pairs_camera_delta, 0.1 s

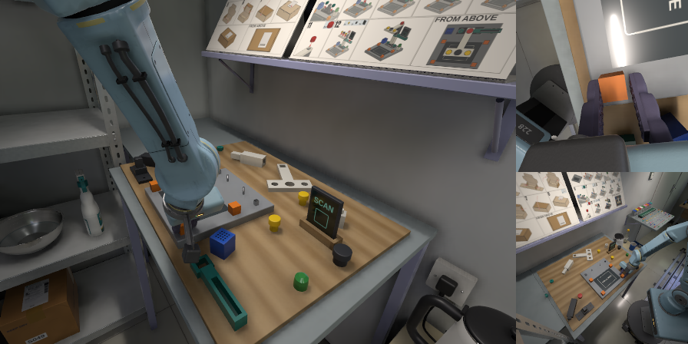R -162 111 524, -31 61 73, 81 -23 54, 25. Camera 392, 5 -89 -44

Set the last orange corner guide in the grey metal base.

position x=+0 y=+0 z=+0 grip=+6
